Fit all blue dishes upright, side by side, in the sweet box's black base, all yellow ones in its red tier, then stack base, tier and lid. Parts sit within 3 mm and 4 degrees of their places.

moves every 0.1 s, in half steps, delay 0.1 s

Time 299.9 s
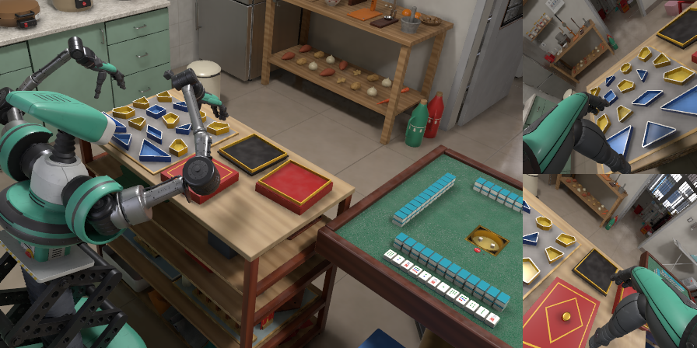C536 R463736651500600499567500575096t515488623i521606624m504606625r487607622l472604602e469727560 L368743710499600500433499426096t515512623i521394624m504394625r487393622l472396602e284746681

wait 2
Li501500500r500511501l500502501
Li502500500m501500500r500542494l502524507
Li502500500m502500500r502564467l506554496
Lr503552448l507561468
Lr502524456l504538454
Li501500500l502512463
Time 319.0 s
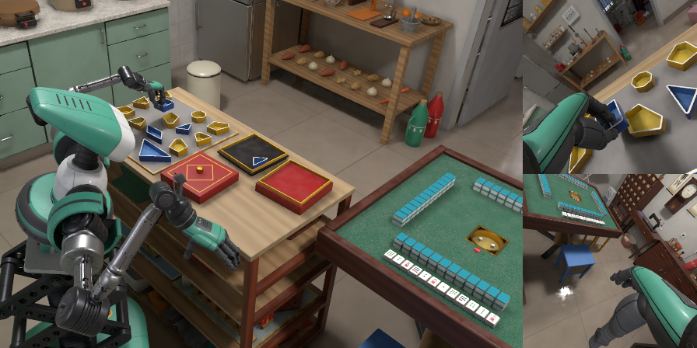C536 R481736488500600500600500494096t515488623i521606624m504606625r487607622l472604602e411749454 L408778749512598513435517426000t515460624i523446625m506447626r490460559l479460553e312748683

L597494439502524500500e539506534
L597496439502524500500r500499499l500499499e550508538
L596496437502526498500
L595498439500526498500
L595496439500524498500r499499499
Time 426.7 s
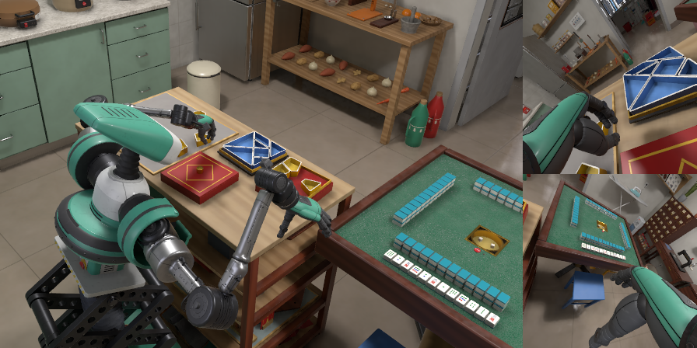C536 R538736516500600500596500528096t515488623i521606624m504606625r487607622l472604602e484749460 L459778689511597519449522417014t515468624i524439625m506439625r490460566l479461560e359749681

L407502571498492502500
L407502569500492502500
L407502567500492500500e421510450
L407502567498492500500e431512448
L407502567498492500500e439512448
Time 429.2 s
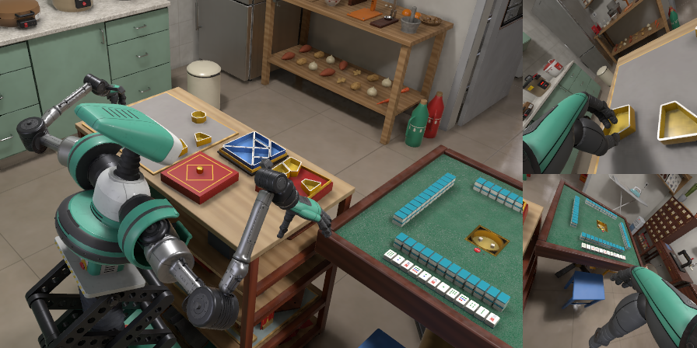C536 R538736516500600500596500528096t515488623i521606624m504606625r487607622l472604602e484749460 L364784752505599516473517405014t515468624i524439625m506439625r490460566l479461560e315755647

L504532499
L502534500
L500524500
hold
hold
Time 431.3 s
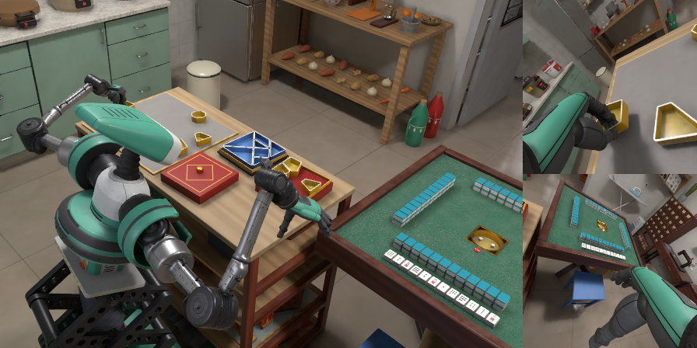C536 R538736516500600500596500528096t515488623i521606624m504606625r487607622l472604602e484749460 L366782750505598517471518406000t515459624i523446625m507446625r490460560l479460555e315756647

L586474437500522500500r500499498l500500498
L593488431500524500500e500504500
L593492431500524500500e503506505
L593494433500526500500r499499499l500499499e507504511
L593494433500526500500e510500516
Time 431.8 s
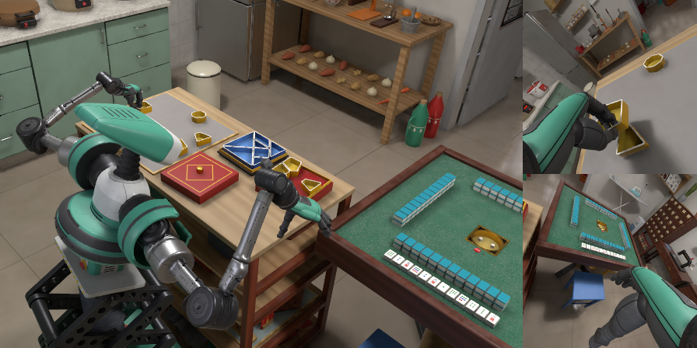C536 R538736516500600500596500528096t515488623i521606624m504606625r487607622l472604602e484749460 L388775735508598516454518413000t515459624i523446625m507446625r491459558l479460552e315756647

L595494431500524498500
L595494431500524498500r500499499l500499499
L593496431500526498500
L593496431500526498500
L593496431500524500500e530500540
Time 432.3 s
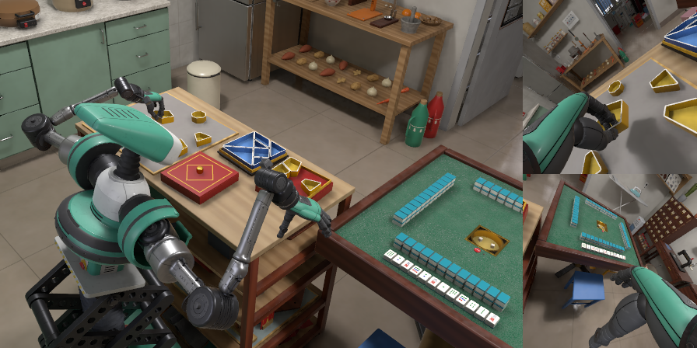C536 R538736516500600500596500528096t515488623i521606624m504606625r487607622l472604602e484749460 L412774717512598514435518426000t515459624i523446625m507446625r490458556l478458551e319754653

L595494431500524500500
L595494433500526498500
L593496433500526498500
L593494431500524498500
L593494431502524500500
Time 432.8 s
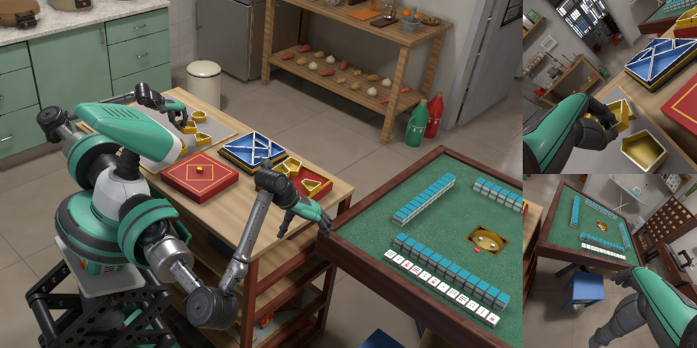C536 R538736516500600500596500528096t515488623i521606624m504606625r487607622l472604602e484749460 L437773699515598511421519442000t515459624i523446625m507446625r490458556l478458551e329752664

L595494431502524500500
L595496431500524498500
L593496431500526498500
L593494433500526498500
L593494431502524498500e592488532
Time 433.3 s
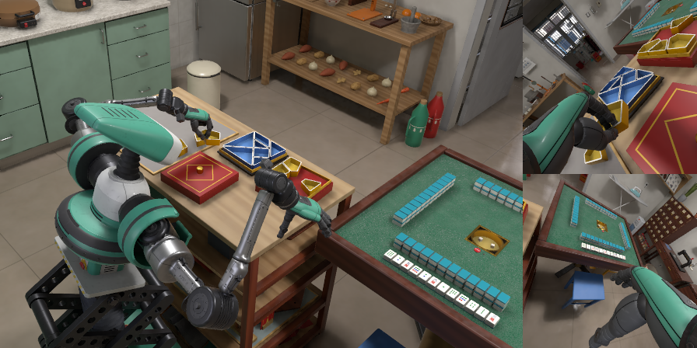C536 R538736516500600500596500528096t515488623i521606624m504606625r487607622l472604602e484749460 L461772681517598508410519461000t515459624i523446625m507446625r490458556l478458551e348750677

L593494431502524498500e596488525
L593494431502524498500e597488519
L593494431500524498500e599490512
L593494431500524498500e599488504
L593494431500526498500
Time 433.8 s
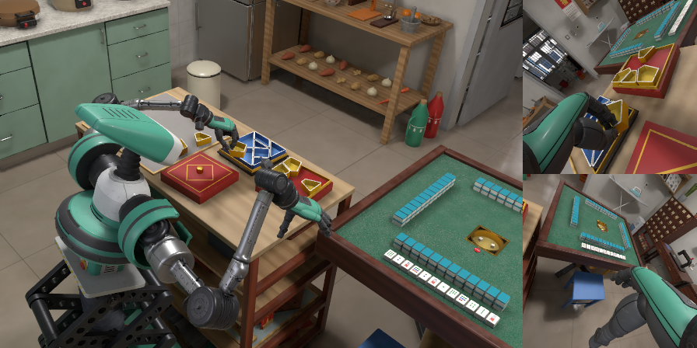C536 R538736516500600500596500528096t515488623i521606624m504606625r487607622l472604602e485749460 L486771663519598504404520482000t515459624i523446625m507446625r490458556l478458551e374747684

L593496431500526498500
L593498433500524498500
L593494433502524498500e597492476
L593494433502524498500e595492468
L593494433502524498500e595494460
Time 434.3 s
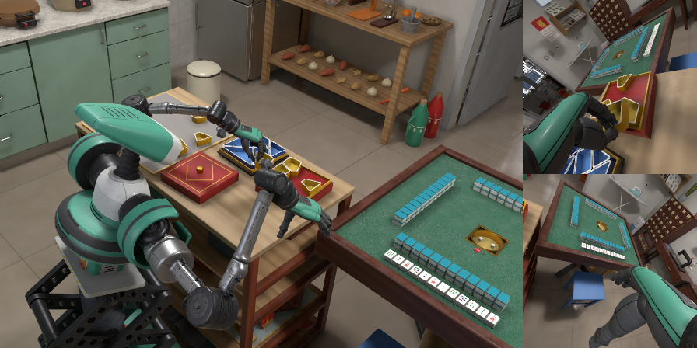C536 R538736516500600500596500528096t515488623i521606624m504606625r487607622l472604602e484749460 L510770646520598499402520504000t515459624i523446625m507446625r490458556l478458551e400745680

L593494433499524496500e594498452
L590498436499524496500
L583504440499522496500
L565520454500516498500
L548530468502512498500
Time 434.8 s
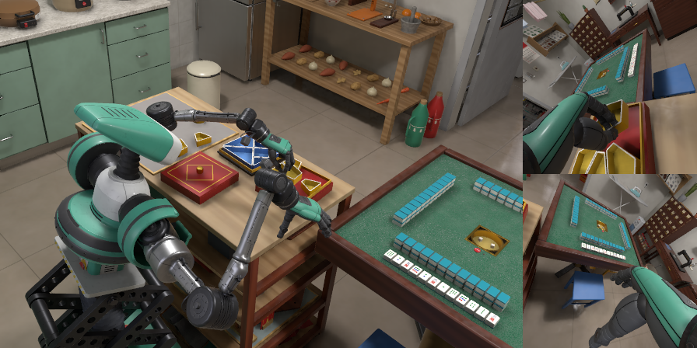C536 R538736516500600500596500528096t515488623i521606624m504606625r487607622l472604602e484749460 L534770628520598495405521525000t515459624i523446625m507446625r490458556l478458551e424745668

L525522486
hold
L498498502500500498500
hold
hold
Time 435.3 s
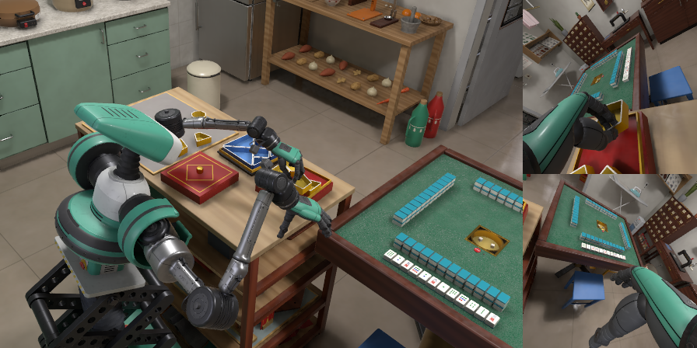C536 R538736516500600500596500528096t515488623i521606624m504606625r487607622l472604602e484749460 L540774624520598494407521530000t515459624i523446625m507446625r490458556l478458551e430748663

L497510503t501487495i499507498m499508496r500499500
L491520504
L491524504
L497522503
L501518504500498502500
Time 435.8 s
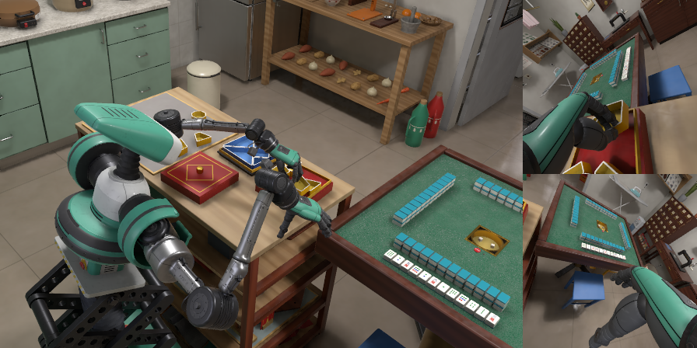C536 R538736516500600500596500528096t515488623i521606624m504606625r487607622l472604602e484749460 L539777624521598494407522530000t515460624i524447626m507446625r490457556l478458551e429749664

L504514507
L503514505e502500500
L500518502e498502502
L500520498
L499518496
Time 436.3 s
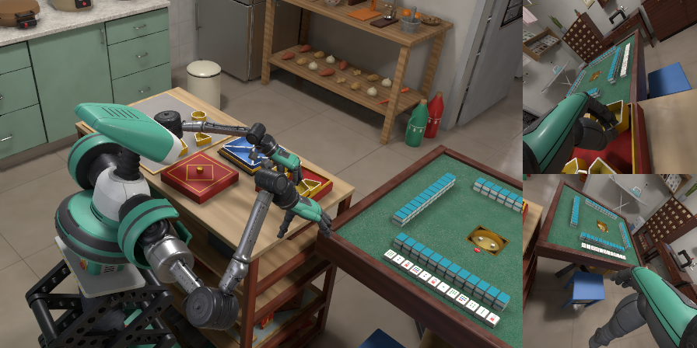C536 R538736516500600500596500528096t515488623i521606624m504606625r487607622l472604602e484749460 L539782625520598494407521529000t515460624i524447626m507447625r490457556l478458551e429751664

L501510496
L499504496
hold
hold
hold
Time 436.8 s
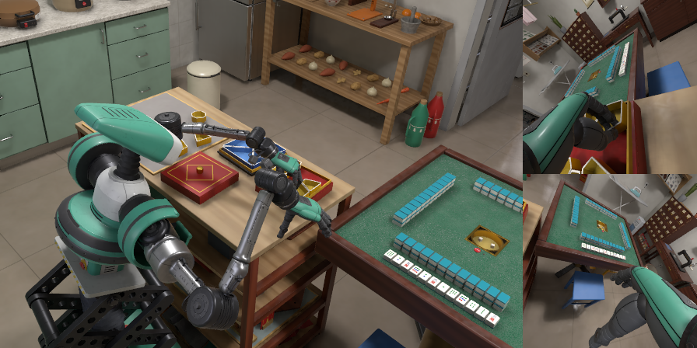C536 R538736516500600500596500528096t515488623i521606624m504606625r487607622l472604602e484749460 L539785625520598494407521529000t515460624i524447626m507447625r490457556l478458551e429752665

L500498498
hold
hold
L498500498
hold
hold
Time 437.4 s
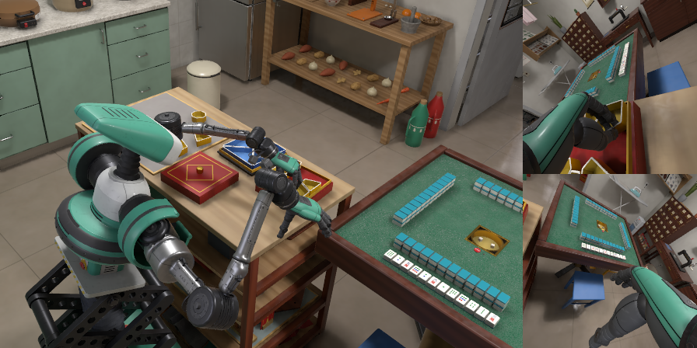C536 R538736516500600500596500528096t515488623i521606624m504606625r487607622l472604602e484749460 L539785624520598494407521529000t515460624i524447626m507447625r490457556l478458551e429752665

Lt501490496i499505497m499505497
Lt500496499i500502499m500502499
Lt500501500i500499500m500499500
Lt500501500i500499500m500499500
Lt500502500i499498500m500498500
Lt500502500i500498500m500498500
Lt500506500i500493500m500494500r500501501l500501501
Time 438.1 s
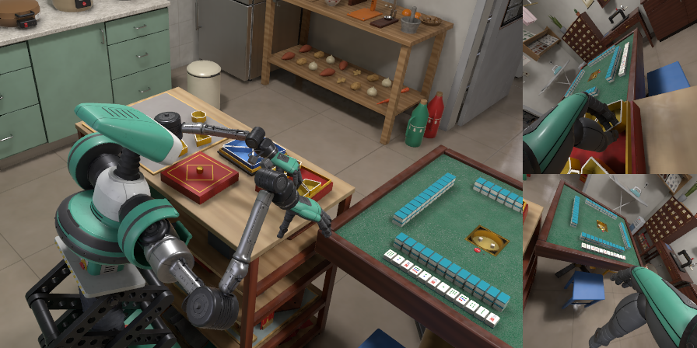C536 R538736516500600500596500528096t515488623i521606624m504606625r487607622l472604602e484749460 L539785624520598494407521529003t515462624i524444626m506444625r490457556l478458551e429752665

Li500494500r500502504
Lr500501503l500501504
Lr500501507
L500494500r500501505l501501506
L495474503r500501505
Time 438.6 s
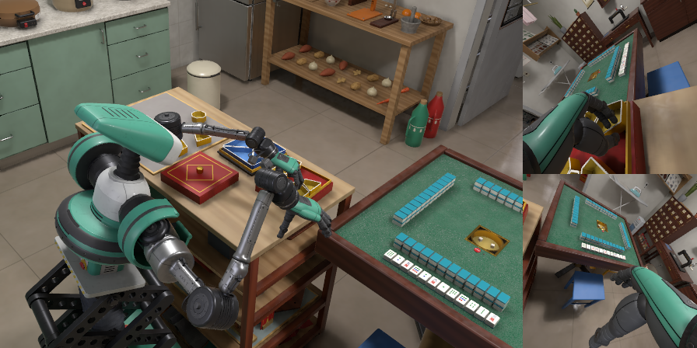C536 R538736516500600500596500528096t515488623i521606624m504606625r487607622l472604602e484749460 L539785624520598494407521529014t515467624i524438626m506439625r490459562l478460555e429752665

L484452510l501501504
L457454528500502500500r500500502l500500502
L430470545500504500500i500501500l500500501e436492550
L411486559498504500500e417500558
L404494563498504500500e406506556
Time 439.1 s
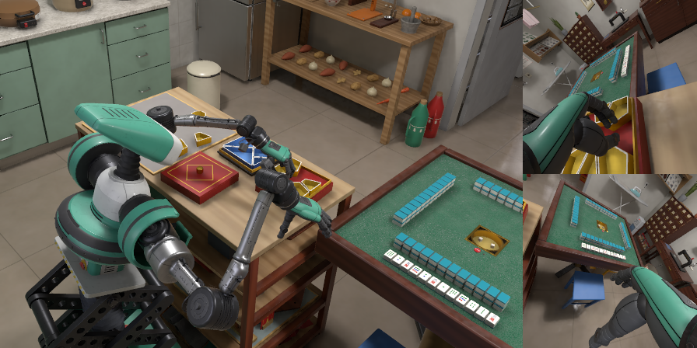C536 R539736516500600500596500528096t515488623i521606624m504606625r487607622l472604602e484749460 L529776631520598494407521531014t515468624i524439626m506439625r490460566l479461559e422749670

L400500564498504502500e403512549
L400500564500504502500e401512541
L402498564500504502500e398510532
L402500564498506502500e397510524
L400498564e397506516
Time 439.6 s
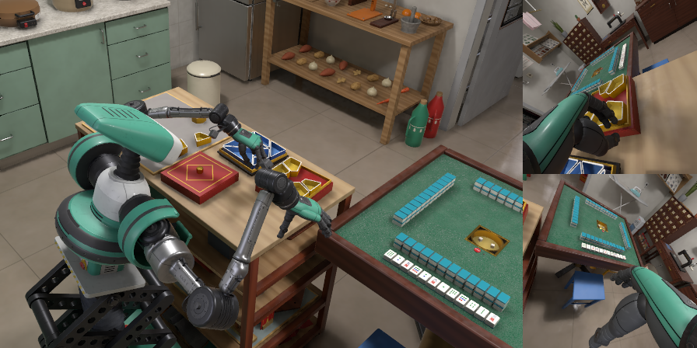C536 R539736516500600500596500528096t515488623i521606624m504606625r487607622l472604602e484749460 L504776647520598493408521533014t515468624i524439626m506439625r490460566l479461559e396752682

L400502564500504502500
L402500564500504502500
L402498564500506502500
L400498564
L400500564498504500500
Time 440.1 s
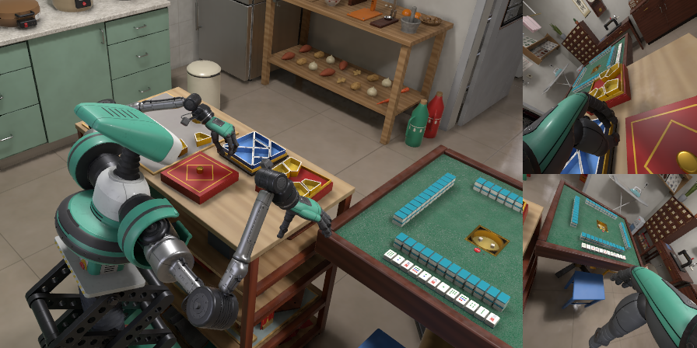C536 R538736516500600500596500528096t515488623i521606624m504606625r487607622l472604602e484749460 L478775663520598493410521537014t515468624i524439626m506439625r490460566l479461559e369753683

L400500564498504500500
L402500566498504502500
L402500566500504502500
L402498566500506502500
L400498564
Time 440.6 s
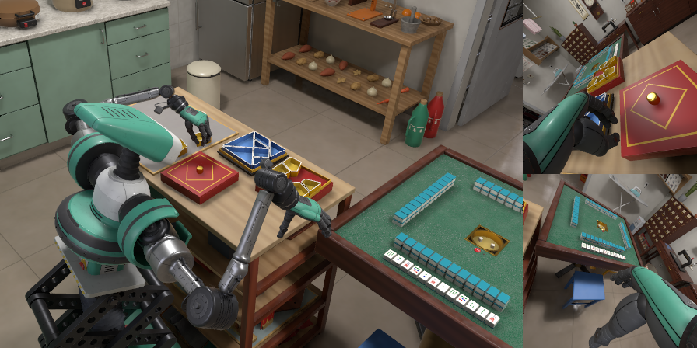C536 R538736516500600500596500528096t515488623i521606624m504606625r487607622l472604602e484749460 L453775680520598492411521539014t515468624i524439626m506439625r490460566l479461559e346752676

L400498564498504502500e445492467
L400500564498504500500e454498470
L400500566500504500500
L400498566500504502500
L400500564500504502500
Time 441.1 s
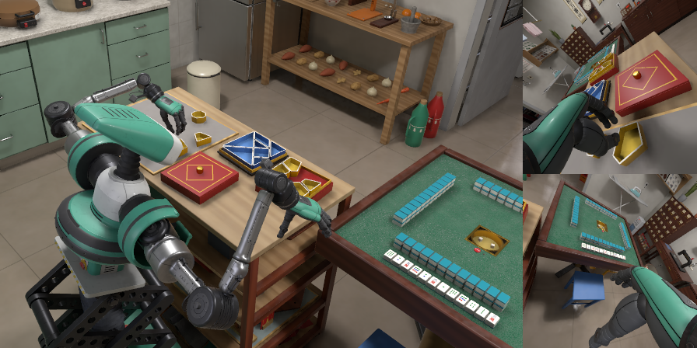C536 R538736516500600500596500528096t515488623i521606624m504606625r487607622l472604602e484749460 L428774696520598491412522542014t515468624i524439626m506439625r490460566l479461559e333750668

L402500564498504502500
L402500564498504502500
L405502561500504502500
L411506558500504500500
L427516548500504502500
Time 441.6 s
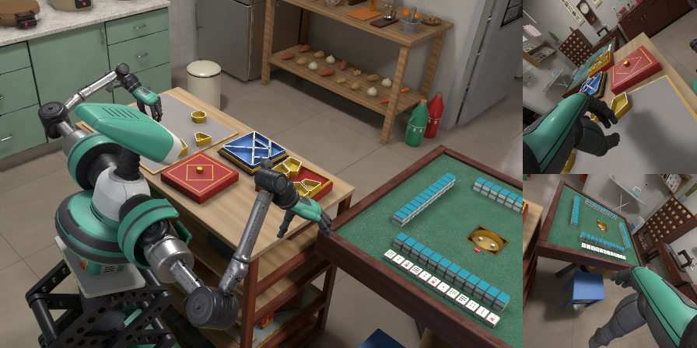C536 R538736516500600500596500528096t515488623i521606624m504606625r487607622l472604602e484749460 L403774712519598490414522545014t515468624i524439626m506439625r490460566l479461559e329749664

L445524535
L470520519500502502500
hold
L498500500
hold
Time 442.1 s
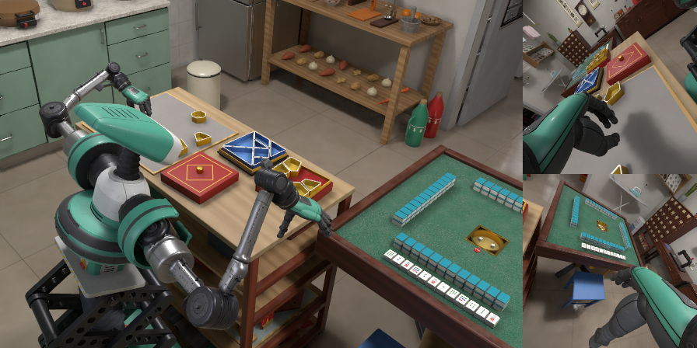C536 R538736516500600500596500528096t515488623i521606624m504606625r487607622l472604602e484749460 L393778718519598490414521547014t515468624i524439626m506439625r490460566l479461559e329749665

B500499499
B500492493
B500478482
B500463471
B500453463
B499449459
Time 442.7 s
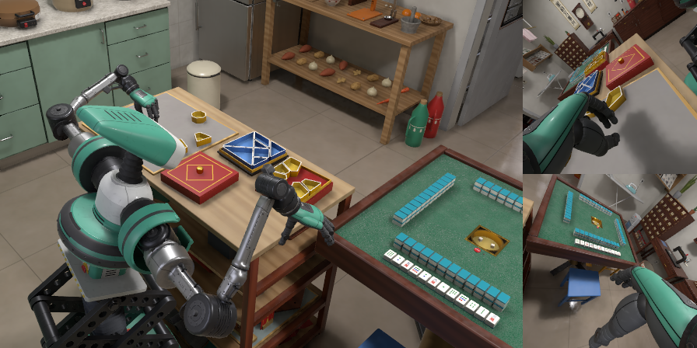C536 R540735504501600499597500524096t515488623i521606624m504606625r487607622l472604602e485749449 L405779712518598488417522551014t515468624i524439626m506439625r490460566l479461559e339749661

B499452461
B499460468
B500473478
hold
hold
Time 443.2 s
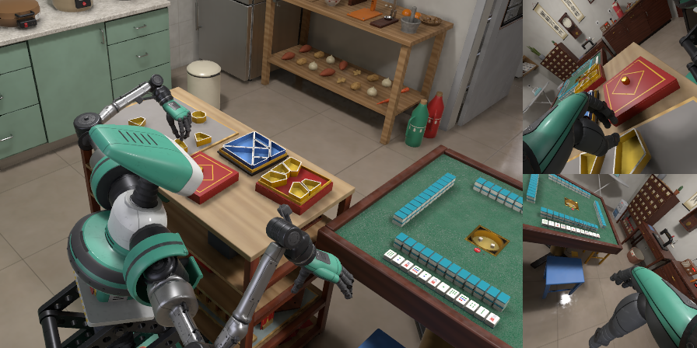C536 R546736466500600501599500512096t515488623i521606624m504606625r487607622l472604602e483749421 L437777689516598487423521561014t515468624i524439626m506439625r490460566l479461559e365749648

hold
hold
hold
hold
hold
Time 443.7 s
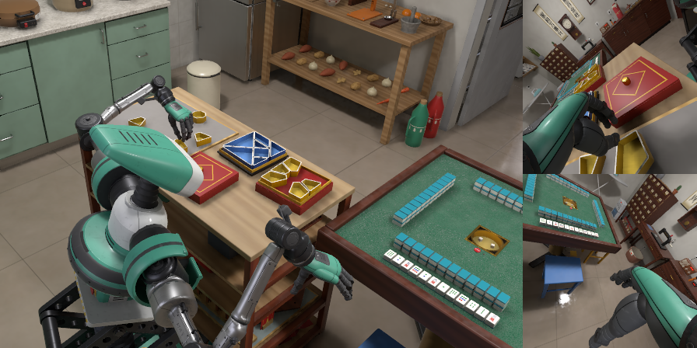C536 R546736466500600500599500511096t515488623i521606624m504606625r487607622l472604602e483749420 L438778689516598487424521561014t515468624i524439626m506439625r490460566l479461559e365749648

hold
L498518502
L500534502
L503544503
L503544505
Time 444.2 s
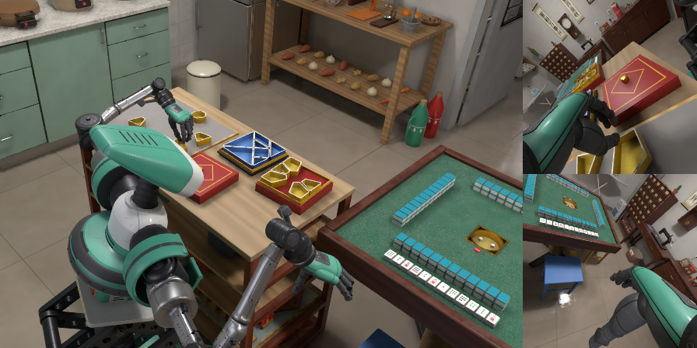C536 R546736466500600500599500511096t515488623i521606624m504606625r487607622l472604602e483749420 L437781690516598487424521561014t515468624i524439626m506439625r490460566l479461559e365749648

L501544504500498500500
L498538500
L498522498
hold
L500500500
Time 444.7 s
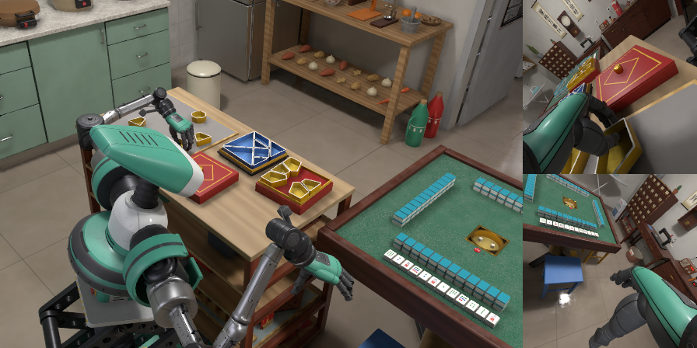C536 R546736466500600500599500511096t515488623i521606624m504606625r487607622l472604602e483749420 L438791690517598487423521560014t515468624i524439626m506439625r490460566l479461559e365749648

Lt500498500i500504500m500503500
Lt500495500i500506500m500505500
Li500506500m500505500
Lt500496500i500507500m500505500
Lt500496500i500506499m500505500
Lt500496500m500505500
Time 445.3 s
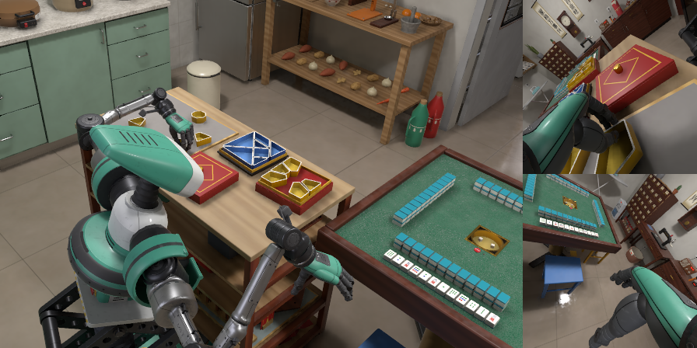C536 R546736466500600500599500511096t515488623i521606624m504606625r487607622l472604602e483749420 L438791690517598487423521560003t515463624i524445626m506444625r490460566l479461559e365749648

Lt500498499i499503499m500501499
Lt501492497i498505498m500502498r500500498l500500499
Lt501486494i497508497m499505496r500500497l501500497
Lt502484494i498509497m499506497
L500494500m499507497r500500497
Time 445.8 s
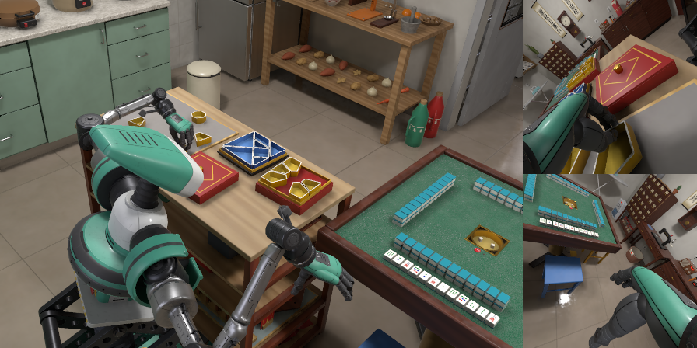C536 R546736466500600500599500511096t515488623i521606624m504606625r487607622l472604602e483749420 L438791690517598487423521560000t515461624i524448626m506447625r490460564l479461557e365749648

L500472500t502486495r500500497l500500498
L504446499l500500498
L517426494500494500500r500500497l500500498
L538420487500488500500i497507497m500506497l500499498
L567434478500478500500r500499497l500499498
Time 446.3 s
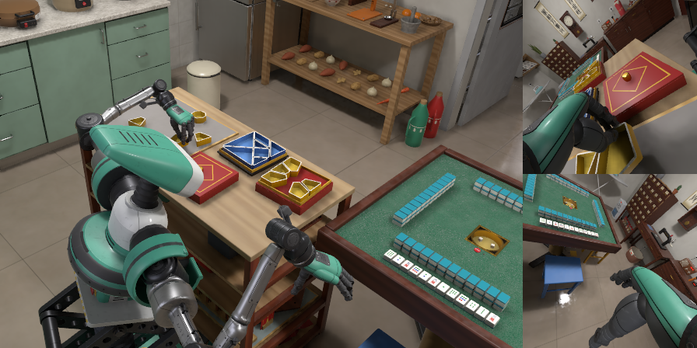C536 R546736466500600500599500511096t515488623i521606624m504606625r487607622l472604602e483749420 L440780690517598487421521558000t515461624i525450626m506447625r490460560l479461554e365749648

L590456471500470502500
L603478468500464502500r500499498l500499498
L607490467500462500500
L607496467500462500500
L607498467502462500500r499499499l500499499
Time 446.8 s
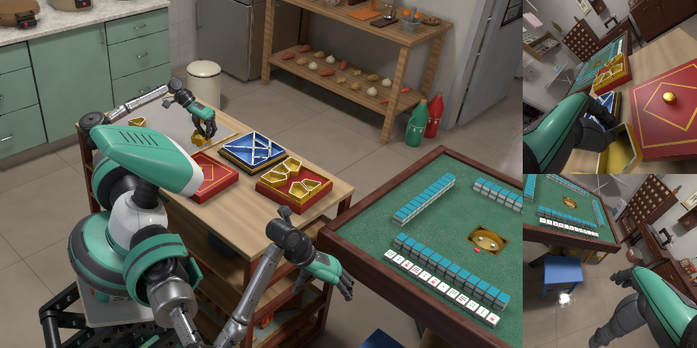C536 R546736466500600500599500511096t515488623i521606624m504606625r487607622l472604602e483749420 L464772683518598493408519534000t515461624i524449626m507447625r491459557l478459552e368748650

L609498467502462500500
L609498467502462498500
L611498466500462498500
L611498466500462500500
L609498467500462500500
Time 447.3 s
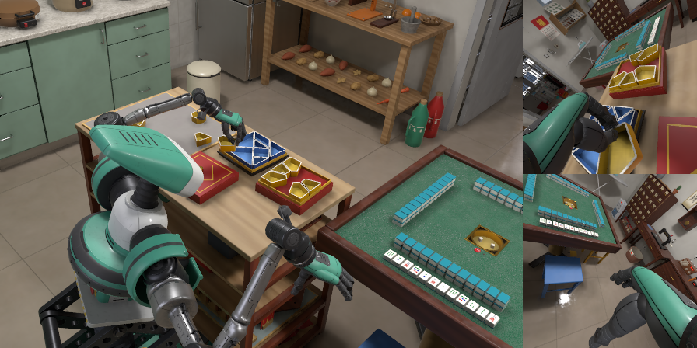C536 R546736466500600500599500511096t515488623i521606624m504606625r487607622l472604602e483749420 L492771675519598499402519502000t515461624i524449626m507447625r490458556l478458551e380751655

L609496467502462500500e595510519
L609498467502462502500e604504513
L611496466502462502500
L611498466502462500500
L609500467502462500500
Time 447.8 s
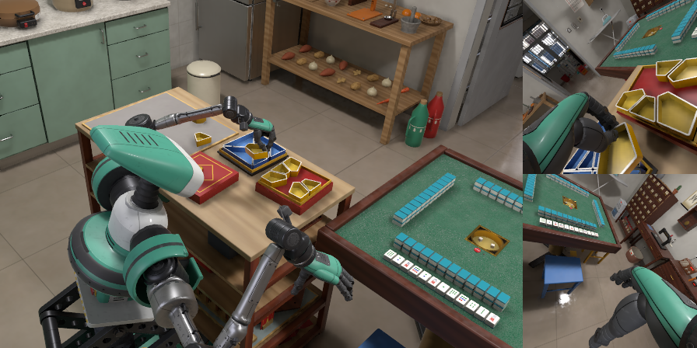C536 R546736466500600500599500511096t515488623i521606624m504606625r487607622l472604602e483749420 L521771666517598505406517469000t515461624i524449626m507447625r490458556l478458551e406753660

L609500467500462502500
L609498467500462502500
L609498467502462502500
L607498467502462500500e622474433
L605502468502464500500
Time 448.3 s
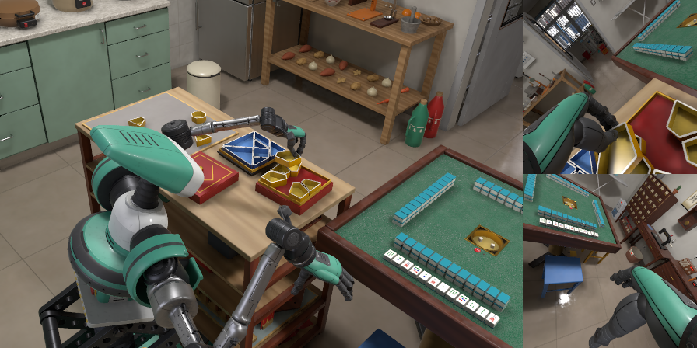C536 R546736466500600500599500511096t515488623i521606624m504606625r487607622l472604602e483749420 L549770658513599509421516440000t515461624i523449626m507447625r490458556l478458551e438752652

L598504471502466500500
L579516476502472502500
L560522482502478500500
L531518491502488500500
L510508498
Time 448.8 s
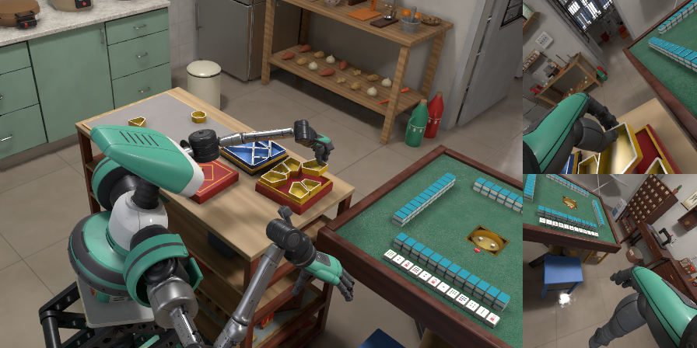C536 R546736466500600500599500511096t515488623i521606624m504606625r487607622l472604602e483749420 L570774652510599512438516423000t515461624i524449626m507447625r490458556l478458551e464747630

Lt503484494i499506497r500499499
hold
hold
hold
hold
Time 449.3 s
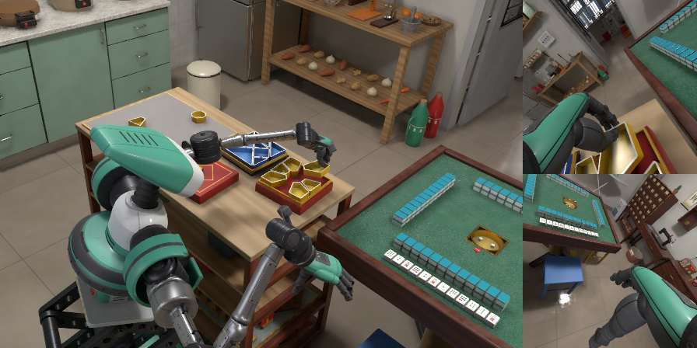C536 R546736466500600500599500511096t515488623i521606624m504606625r487607622l472604602e483749420 L570774652510599512439516423000t515461624i525449625m507447625r490457556l478458551e465747628

L500498498
hold
hold
hold
L504502501495496507500
L509504502489494513500
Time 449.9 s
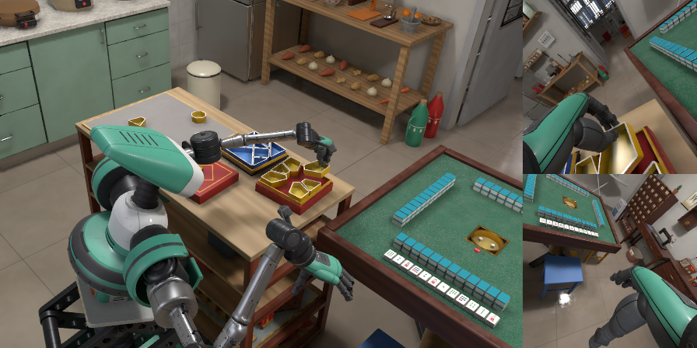C536 R546736466500600500599500511096t515488623i521606624m504606625r487607622l472604602e483749420 L570774652510599513439516423000t515461624i525449625m507447625r490457556l478458551e465747627

L510504500489494513500
L503504497492496510500e537468401
hold
L498502500
L498510502e494510520
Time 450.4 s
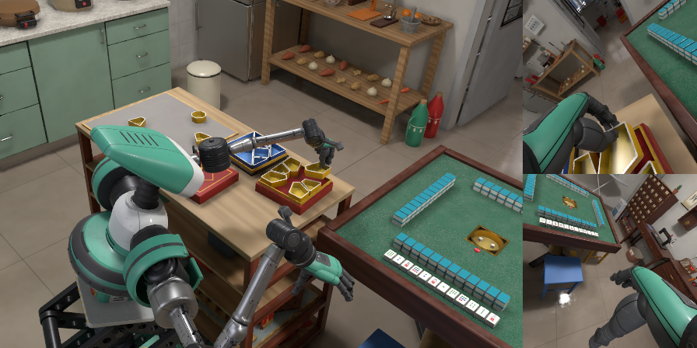C536 R546736466500600500599500511096t515488623i521606624m504606625r487607622l472604602e483749420 L571776651501600505441505420000t515461624i525449625m507447625r490457556l478458551e474741608

L498518502e493516530
L498518500e493518532
L495518497
L489514496
L487516499
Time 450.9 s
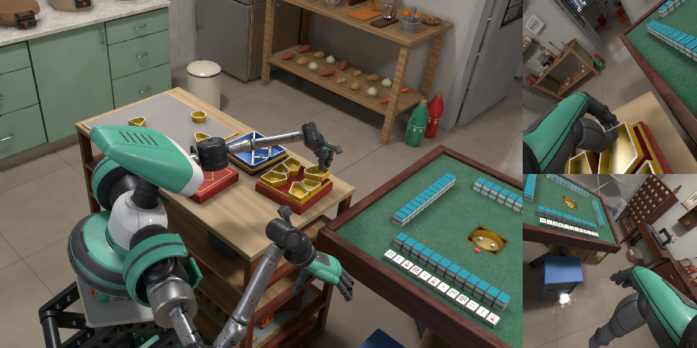C536 R546736466500600500599500511096t515488623i521606624m504606625r487607622l472604602e483749420 L571780652501600506441505420000t515461624i525449625m507447625r490457556l478458551e472745615

L492518500
L502520498
L509518496
L507514496
hold
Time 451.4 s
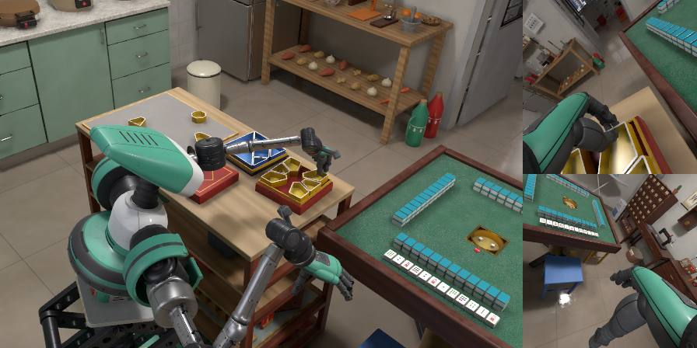C536 R546736466500600500599500511096t515488623i521606624m504606625r487607622l472604602e483749420 L570785651501600505441505419000t515461624i525449625m507447625r490457556l478458551e470748619

hold
hold
L504498499500498500500
L506498499500496500500
hold
